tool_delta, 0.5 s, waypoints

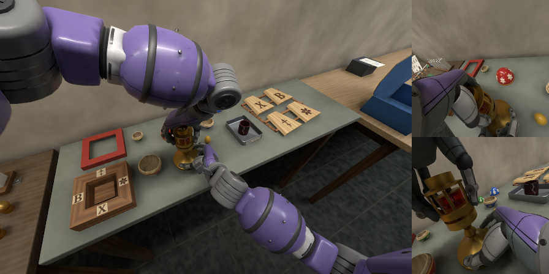R -58 461 313, -74 59 31, 38 -1 93, 49, tips 23 3 124, 18 91 125, 7 44 64, -10 42 57. L -67 360 317, 0 100 0, 97 0 -23, 50, tips 16 -15 124, 22 -79 126, 5 -81 125, -12 -73 121. Base. Head -10 49. Camera 1294, 0 75 66, 100 0 0

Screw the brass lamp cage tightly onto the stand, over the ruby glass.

R491499507501498501485t492514500i497486500m500501500r500501499 L500500505500500509485t501464490i499522495m501514496r500501500 B500500500
